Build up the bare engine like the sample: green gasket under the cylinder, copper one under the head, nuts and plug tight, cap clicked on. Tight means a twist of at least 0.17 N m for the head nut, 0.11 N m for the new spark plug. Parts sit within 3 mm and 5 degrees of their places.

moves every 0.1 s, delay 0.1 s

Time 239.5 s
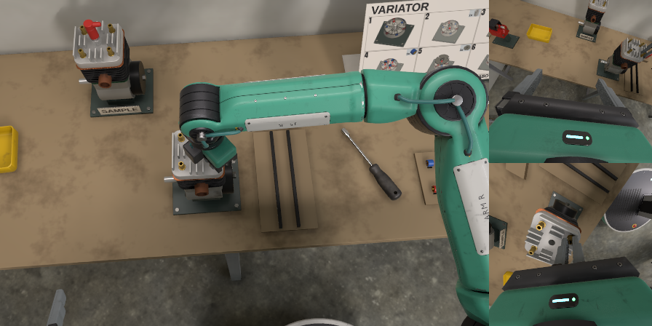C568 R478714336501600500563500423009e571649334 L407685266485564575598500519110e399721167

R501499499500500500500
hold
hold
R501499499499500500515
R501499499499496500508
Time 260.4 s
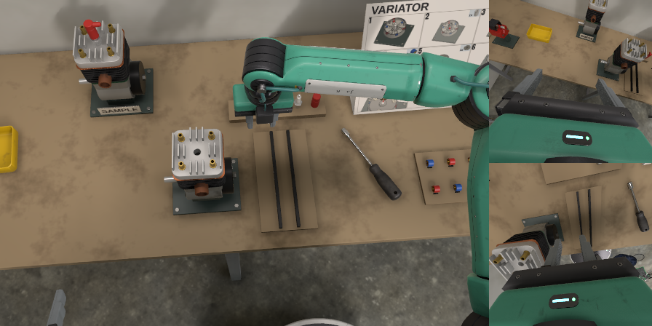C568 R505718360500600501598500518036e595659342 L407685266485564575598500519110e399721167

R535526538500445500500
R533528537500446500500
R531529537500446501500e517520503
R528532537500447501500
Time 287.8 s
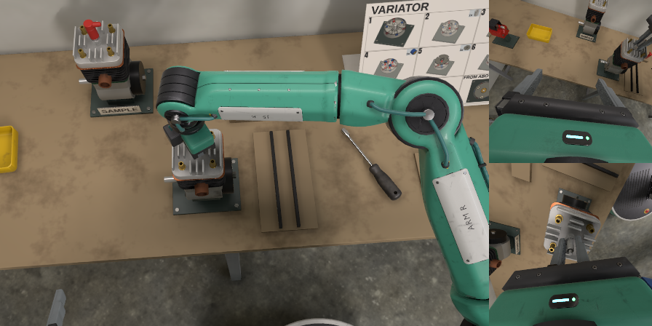C568 R469714343501600500551500414024e561647328 L407685266485564575598500519110e399721168

R504498500500477499500
R502499500499454500500
R502499500499442500500
R502500500499439500500
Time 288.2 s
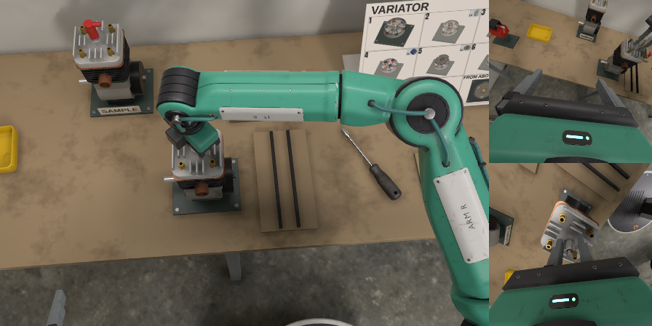C568 R470714343502600500568499427029e561648330 L407685266485564575598500519110e399721168

R502499500499438500500
R501499500499439501500
R501499500499439501500e499510504
R502500500499439500500
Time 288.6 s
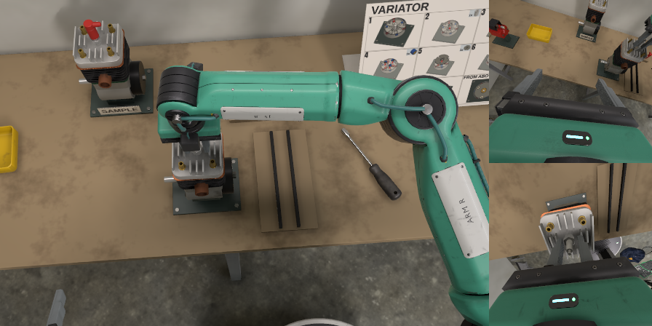C568 R470714343502600500599498516029e562654333 L407685266485564575598500519110e399721168

R502499499499440500500
R502499499499439500500
R502499500499439501500
R502499500499439501500
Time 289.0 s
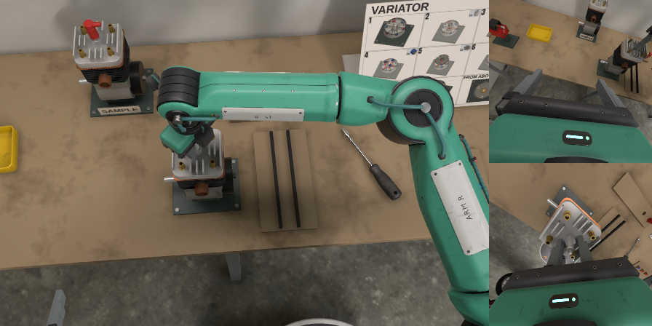C568 R470714343503600500551499586029e562658334 L407685266485564575598500519110e399721168

R501499500499439500500
R501499500499440500500e496508501
R501500499499439500500
R502499500499440500500
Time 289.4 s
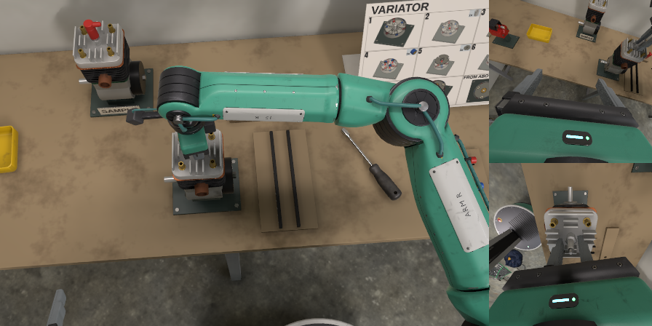C568 R470714343502600500477500597029e562662336 L407685266485564575598500519110e399721168

R502499500499440500500
R502499500498439500500
R501499499498439500500e498506500
R501499499499439500500
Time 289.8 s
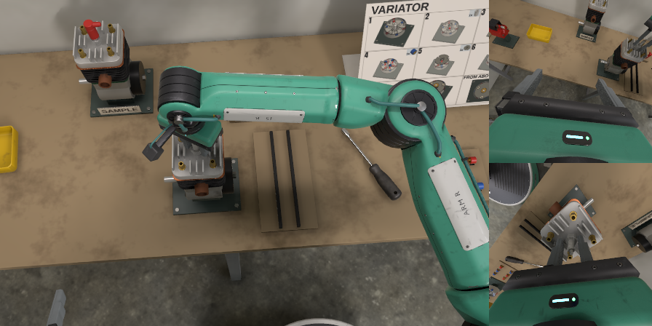C568 R470714343502600501411502546029e562665337 L407685266485564575598500519110e399721168

R501499499499439501500
R502499500499440501500
R502500500499440500500
R502499499499443500471
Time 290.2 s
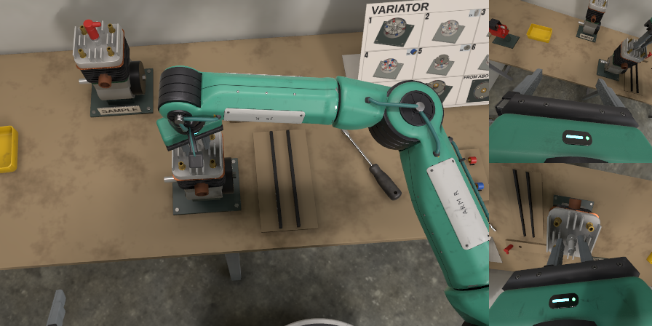C568 R470714343502600500412501452029e562668337 L407685266485564575598500519110e399721168

R501499499500463500500
R501499500500490500500
R502500500500522500500
R502500500501546500500e498494498
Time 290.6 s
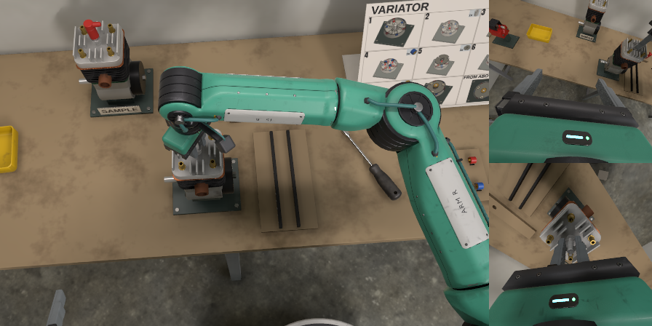C568 R470714343502600500449501414020e562669338 L407685266485564575598500519110e399721168

R502500501501558500500
R502500501501561500500
R503500501501561499500
R503500501502562499500
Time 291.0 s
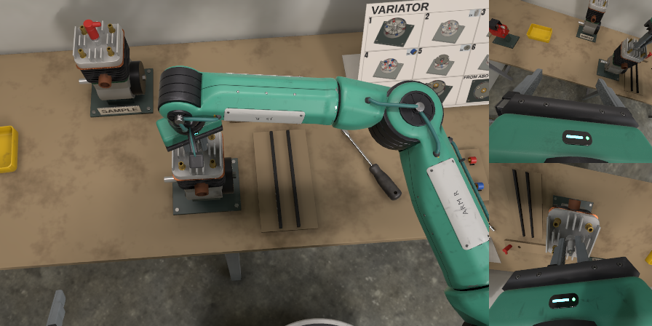C568 R470714343501600500404501471020e562667337 L407685265485564575598500519110e399721168

R503500501502561499500e498492497
R504500501502562499500
R504500501501562499500
R505499501501562499500
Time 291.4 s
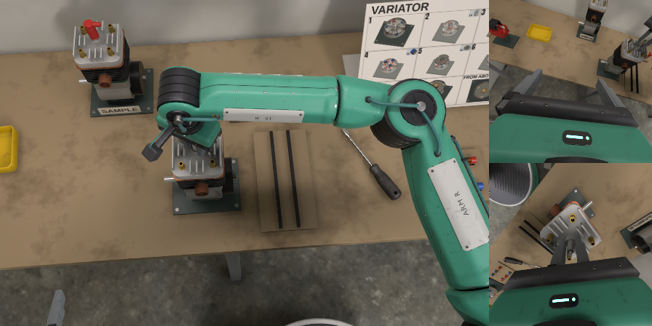C568 R469714343501600500416501554020e562664336 L407685266485564575598500519110e399721168

R505499501501562499500
R505499500501562498500e497490495
R506499500501561498500
R506500499501561498500
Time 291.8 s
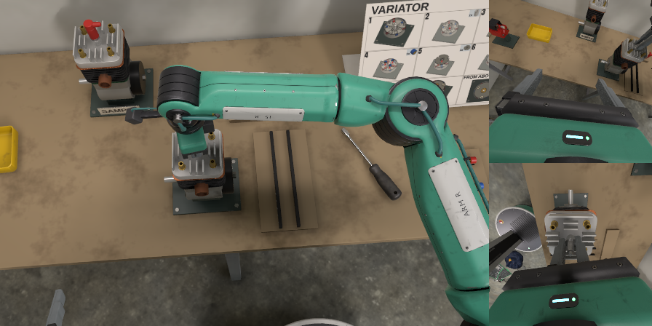C568 R469714343501600500488500599020e563661336 L407685266485564575598500519110e399721168

R506499499501562498500
R506499498501561498500
R505499498501562498500
R505499497501561498500e495489493
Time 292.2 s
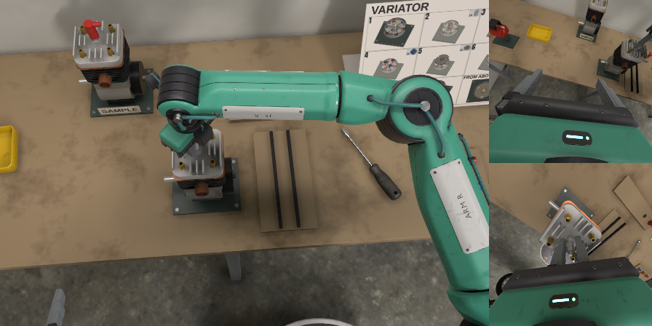C568 R469714344500600500568500573020e563657334 L407685266485564575598500519110e399721168

R505499497500562498500e495489493
R504499497500561498500e495490493
R504499497500561498500e494490493
R504499497500562499500e494489492
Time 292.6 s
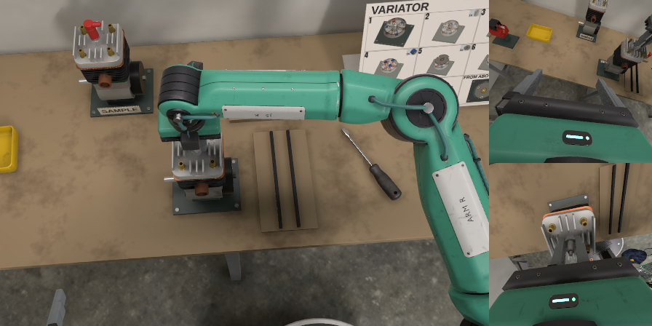C568 R470714344501600500600499495020e563653332 L407685266485564575598500519110e399721168

R503499497500561499500
R503499497500557499500
R502499497500538499500
hold
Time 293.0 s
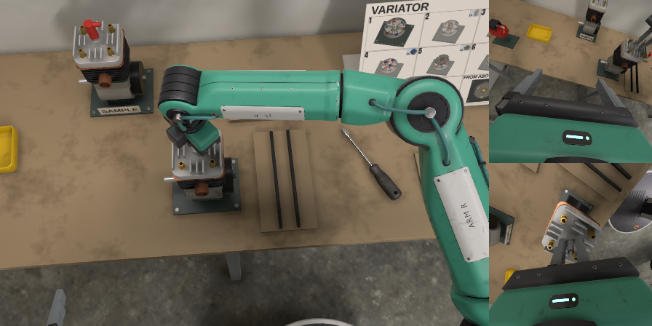C568 R470714344501600500562500421020e562648329 L407685266485564575598500519110e399721168

R502499497500503499500
hold
hold
R502499499500500500500
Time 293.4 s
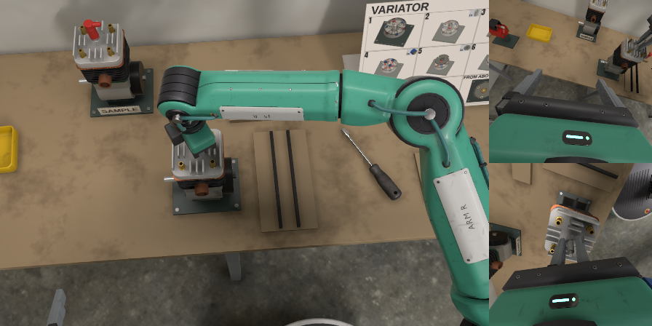C568 R470714344501600500550500414020e561647329 L407685266485564575598500519110e399721168

hold
hold
hold
R502499500
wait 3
R502499499500500500514
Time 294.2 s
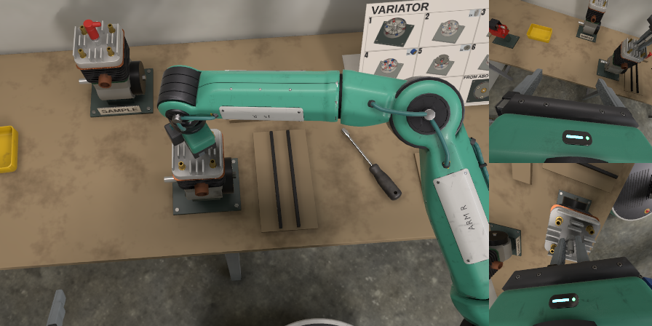C568 R470714344501600500550500414020e561647329 L407685266485564575598500519110e399721168

R502499499500500500509
R501499498500497500500
R501499498500476500500
R501499498499453500500
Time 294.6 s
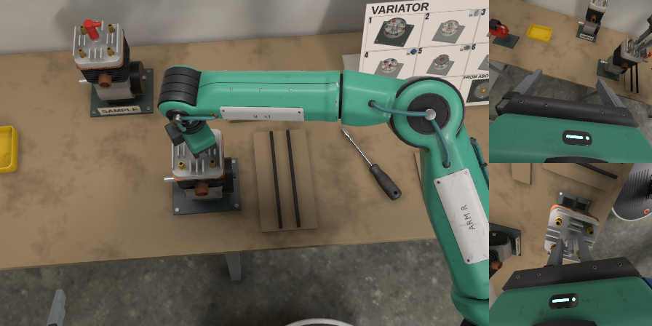C568 R470714344501600500551499414029e561647329 L407685266485564575598500519110e399721168

R502500500499441500500
R502500501499439500500
R502499500499440500500
R501499499499439500500
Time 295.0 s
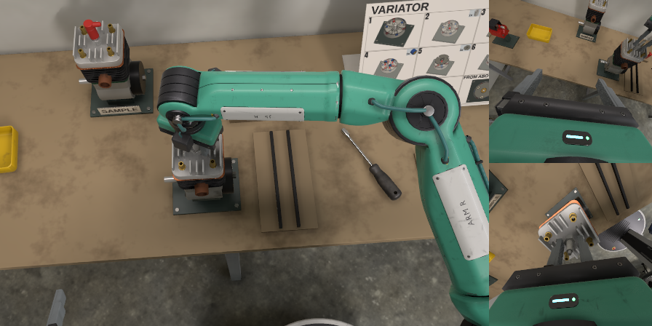C568 R470714343502600500596498473029e562652332 L407685266485564575598500519110e399721168

R502499499499439500500e498511504
R502499500499440501500
R502499500499440501500
R502500499499439500500
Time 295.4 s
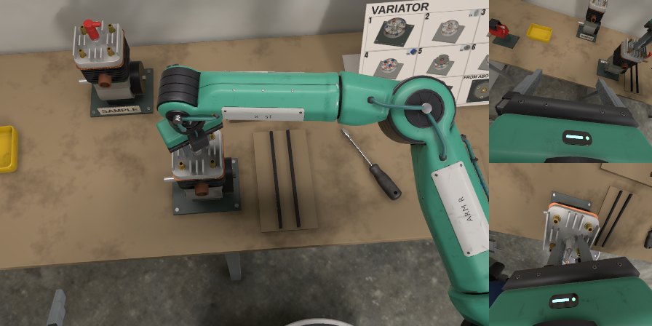C568 R470714343502600500583498556029e562656334 L407685266485564575598500519110e399721168

R501499500499440500500
R501499500499439500500e497509502
R502499500499439500500
R502499500499439500500
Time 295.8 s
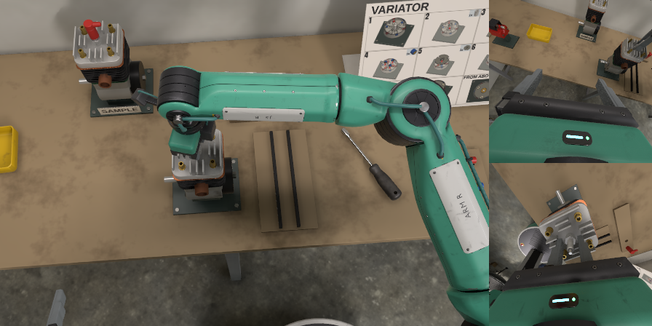C568 R470714343502600500511500599029e562660335 L407685266485564575598500519110e399721168

R502499499498439501500
R501499500498440501500
R502499500499439500500e497505500
R501500499499439500500
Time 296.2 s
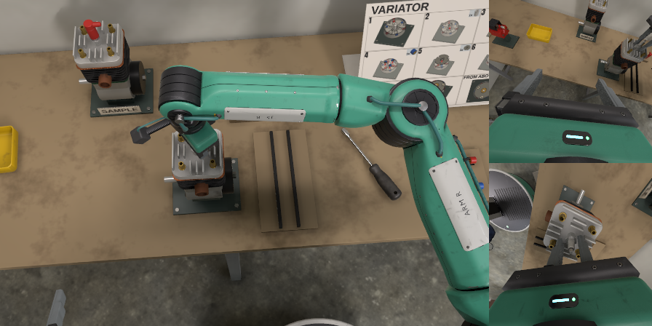C568 R470714343502600500431501572029e563664337 L407685266485564575598500519110e399721168

R501499499499440500500
R501499499499439500500
R502498500499439501500
R502499500499439501500
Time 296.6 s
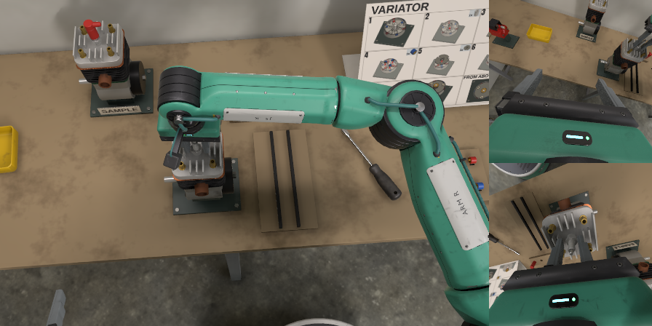C568 R470714343502600500400502493029e562666337 L407685266485564575598500519110e399721168

R502500499499440500500
R501500499499443500471
R501499499499463500500
R502499501500491500500
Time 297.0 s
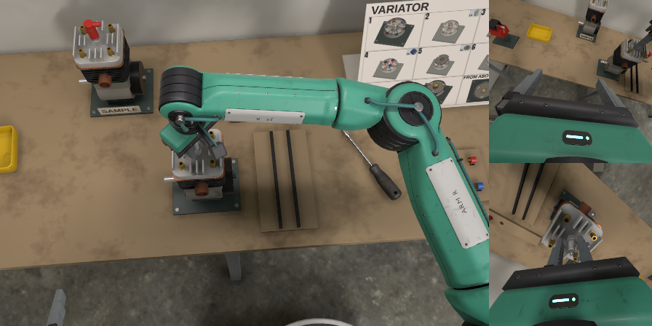C568 R470714343502600500440501420023e562670338 L407685266485564575598500519110e399721168

R502499500501522500500e499495498
R502499500501546500500
R502499501501558500500
R503499501501562499500
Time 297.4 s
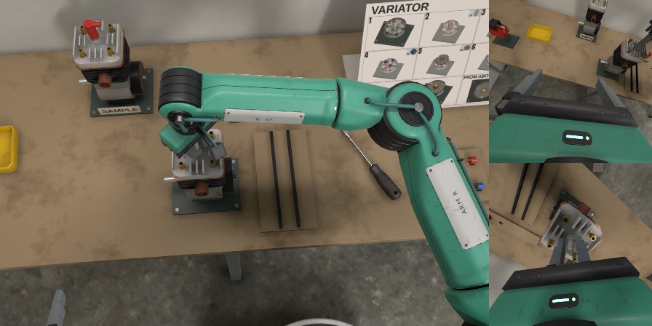C568 R470714343502600500426501433022e562668337 L407685266485564575598500519110e399721168

R503499501502563499500
R503499501502563499500
R504499501502562499500e498491497
R504499501501562499500e498491497
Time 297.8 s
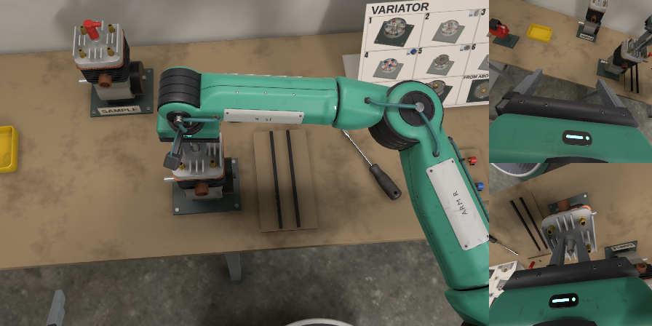C568 R469714343501600500401501514022e562667337 L407685266485564575598500519110e399721168

R504499501501562499500e498493497
R505499501501562499500e498493497
R505499501501562499500
R505499500501562499500
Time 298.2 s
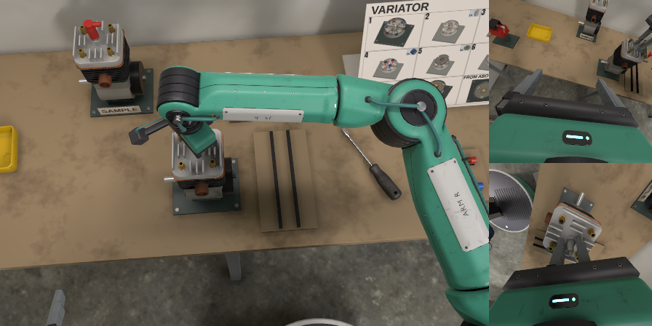C568 R469714343501600500438501578022e562663336 L407685266485564575598500519110e399721168

R506499500501562498500
R506499499501562498500
R506499499501563498500
R505499499501562498500e496490494
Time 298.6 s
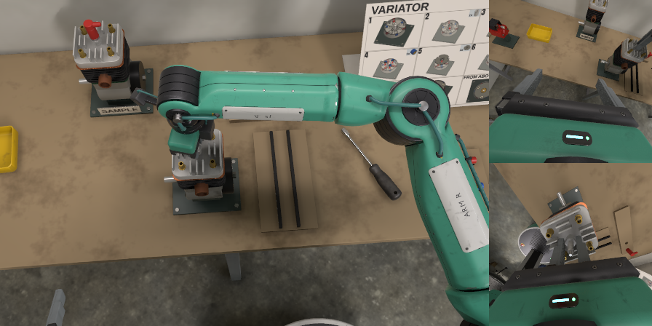C568 R469714343501600500531500595022e563660335 L407685266485564575598500519110e399721168

R504499499501562499500e496488493
R503499500501562499500
R504499500501562499500
R504499500501562499500
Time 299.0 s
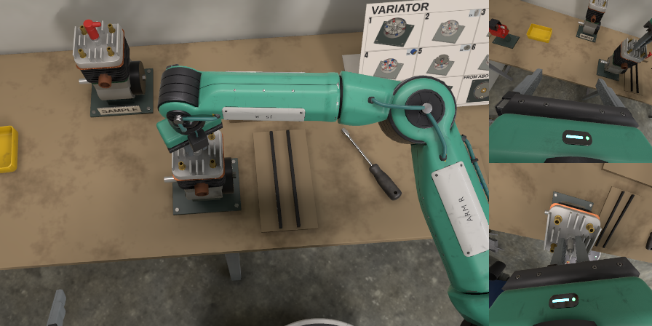C568 R470714343501600500588499548020e562656333 L407685266485564575598500519110e399721168

R504499500501563499500
R504499500501562499500
R504499499501562498500e494487491
R504499499501558498500
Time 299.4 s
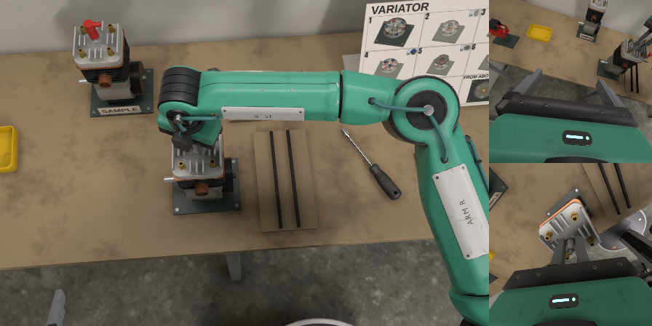C568 R469714343501600500593499463020e562652331 L407685266485564575598500519110e399721168

R504499499501538498500
R504499499500516499500
hold
hold
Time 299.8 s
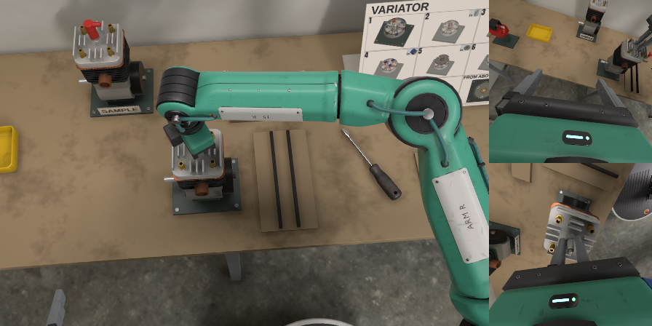C568 R469714343501600500551500414020e561648329 L407685266485564575598500519110e399721168

R502499499500500500500
hold
hold
hold
R502499499500500500500
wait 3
R502499499500500500515
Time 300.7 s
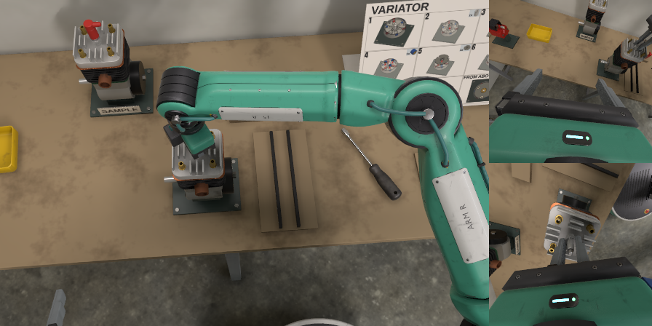C568 R469714343501600500551500414020e561648329 L407685266485564575598500519110e399721168

R503499499500501500509
R504499499500498499500
R503499500500477499500
R502499500499453500500
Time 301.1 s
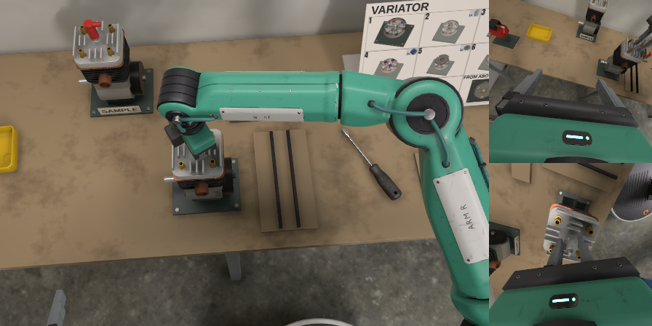C568 R470714343502600500555499416029e561648329 L407685266485564575598500519110e399721168

R502499500499441501500
R502499500499440501500
R502499500499439500500
R501499499499439500500
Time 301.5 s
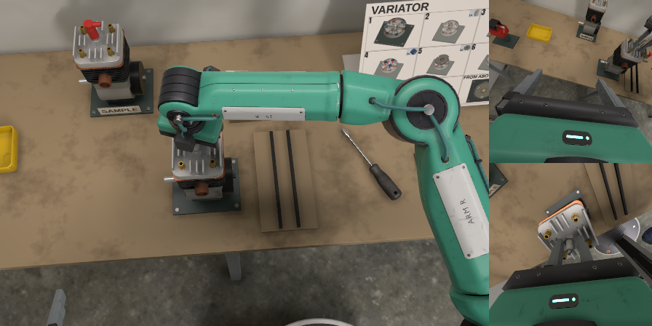C568 R470714343502600500599498483029e562652332 L407685266485564575598500519110e399721168

R501499500499439500500e498510503
R502499500499440501500
R502499500499439501500
R502499499499439500500
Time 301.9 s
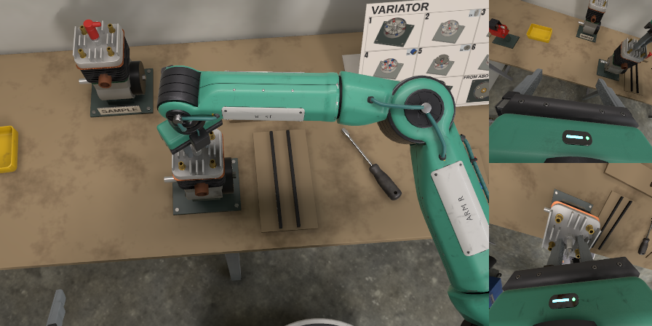C568 R470714343502600500583498556029e562656334 L407685266485564575598500519110e399721168

R501499500499439500500
R501499500499439501500
R502499500499440501500
R502499500499439500500e498507501
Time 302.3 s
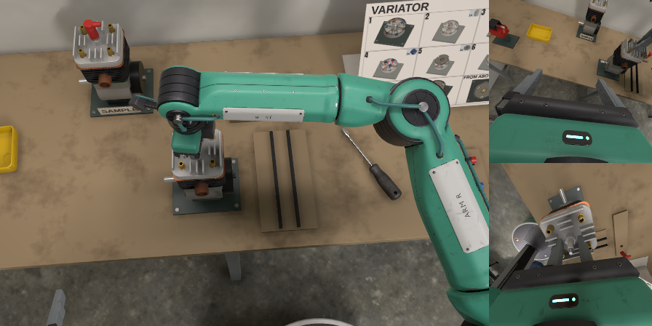C568 R470714343502600500499500600029e562661335 L407685266485564575598500519110e399721168

R502499499499439500500
R501498499499439500500
R502499500499439500500
R501500500499439501500
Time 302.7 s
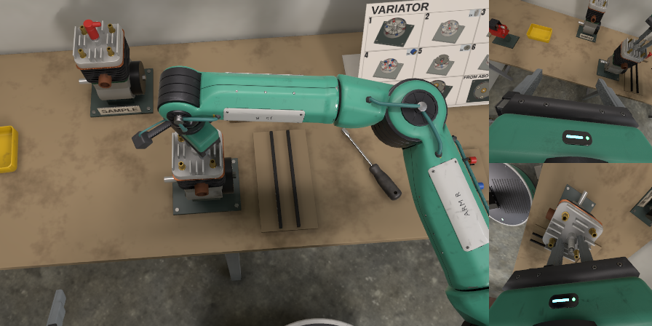C568 R470714343502600500423502564029e562664336 L407685266485564575598500519110e399721168

R502500500499439501500
R502499499499439500500e497505500
R501499499499438500500
R501498499499439500500
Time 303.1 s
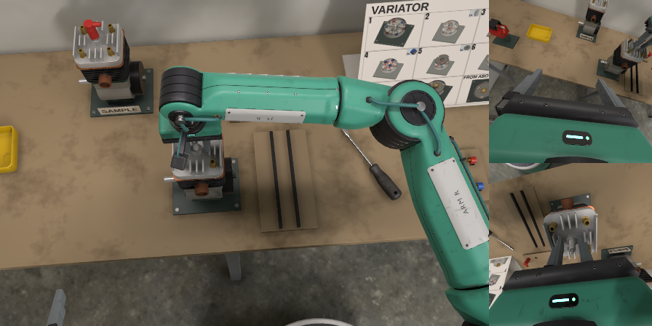C568 R470714343502600500402502482029e563667337 L407685266485564575598500519110e399721168

R501499500499440500500
R502499500499443500471
R502499500499463500500
R502499500500490500500
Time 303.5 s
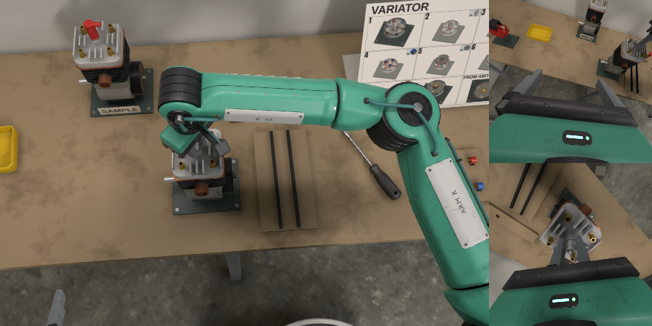C568 R470714343502600500446501416020e562670338 L407685266485564575598500519110e399721168

R502500500501521500500
R502500500501545500500e498494498
R502500500501557500500
R502500501501559500500
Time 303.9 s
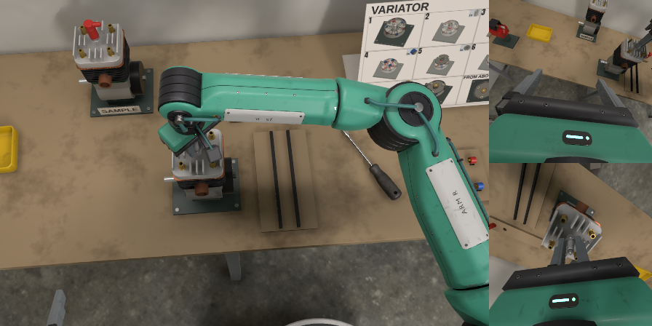C568 R470714343502600500420501440020e562669337 L407685266485564575598500519110e399721168

R503500501501560499500
R503500501501559499500
R503500501502559499500
R504500501502559499500
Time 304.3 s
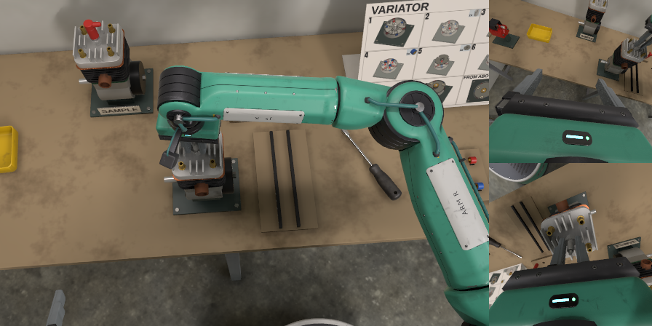C568 R469714343501600499402501520020e562667337 L407685266485564575598500519110e399721168

R504500501502560499500e498492497
R505500501501560499500e498492497
R505500501501560499500e497490496
R505499500501559499500e497491496
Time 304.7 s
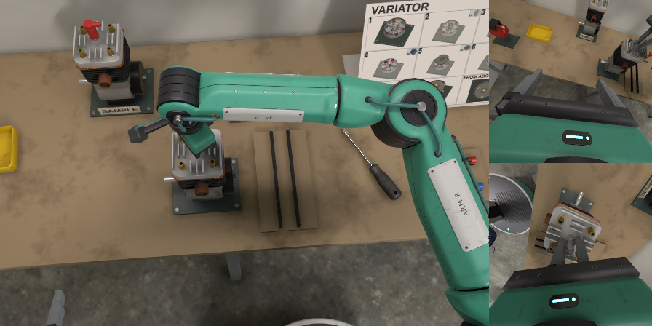C568 R469714343501600500441501581020e562664336 L407685266485564575598500519110e399721168

R505499500501560498500
R505499499501560498500
R506499499501559498500
R506499499501559499500
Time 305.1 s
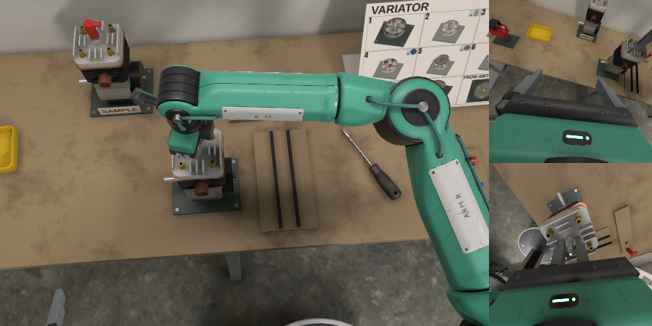C568 R469714344501600500531500595020e562660335 L407685266485564575598500519110e399721168

R505499498501559499500
R505500498501560498500
R505500497500559498500
R505500497500559498500e495489493
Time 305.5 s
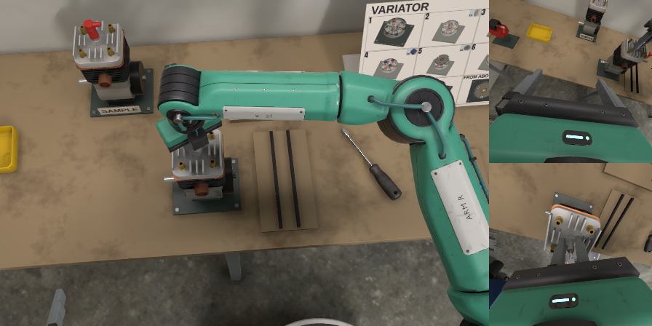C568 R469714344501600500592499540020e563657334 L407685266485564575598500519110e399721168

R504500497500559498500
R504500497500556498500
R503499497500536499500
R503499497
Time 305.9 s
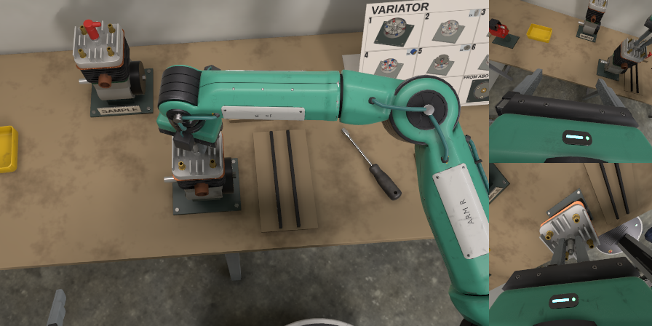C568 R470714344501600500595499470020e562652332 L407685266485564575598500519110e399721168

hold
hold
R503499497500506499500
R503499497500512499500
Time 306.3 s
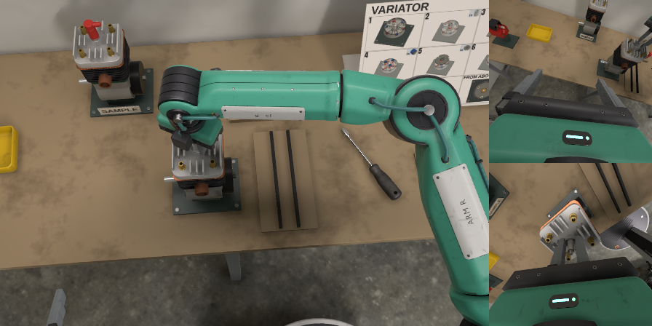C568 R470714344501600500591499459020e562651331 L407685266485564575598500519110e399721168

R503499497500514499500
R503499497499514499500
R502499497499514499500
R502499497500515499500
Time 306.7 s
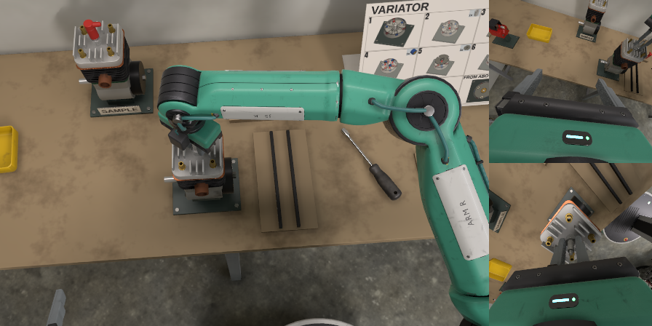C568 R470714344501600500581499441020e562651331 L407685266485564575598500519110e399721168

R502499497500515500500
R502499497500515500500
R502499497499514500500
R502499497499514500500
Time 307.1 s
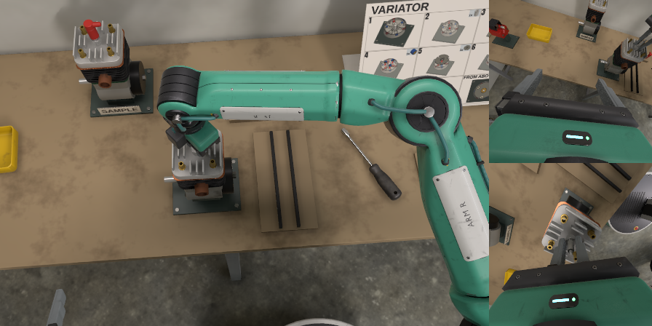C568 R470714344502600501569499428020e562649330 L407685266485564575598500519110e399721168

hold
R502499497500504500500
hold
hold
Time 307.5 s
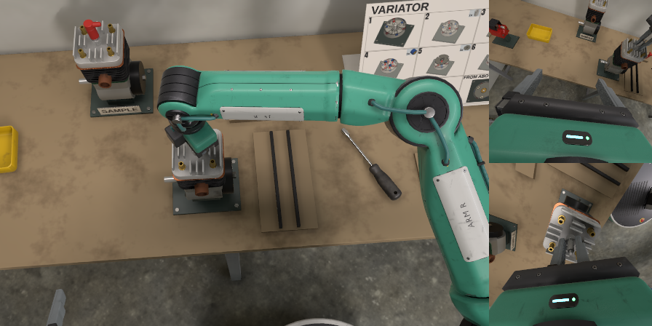C568 R470714344501600501560500420020e562649330 L407685266485564575598500519110e399721168

R502499499500500500500
hold
hold
hold
R502499500
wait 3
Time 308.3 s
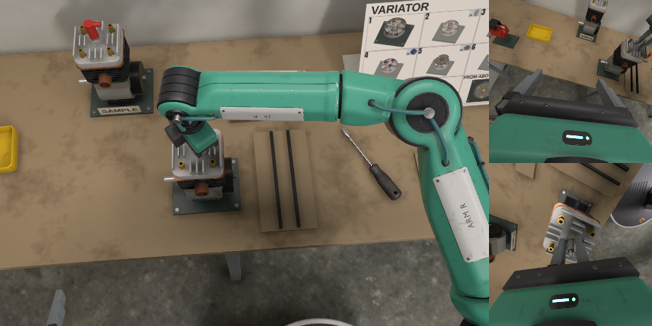C568 R470714344502600501560500420020e562649330 L407685266485564575598500519110e399721168

R502499500500500500516
hold
hold
hold
R501499499
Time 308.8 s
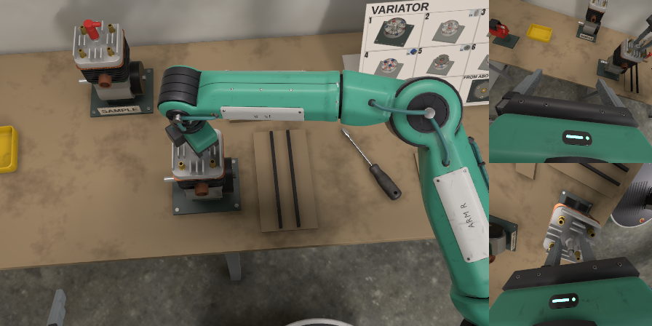C568 R470714344502600501560500420036e562649330 L407685266485564575598500519110e399721168

R501499498
R501499498500501500500
R502499498499501500500
hold
R502494499
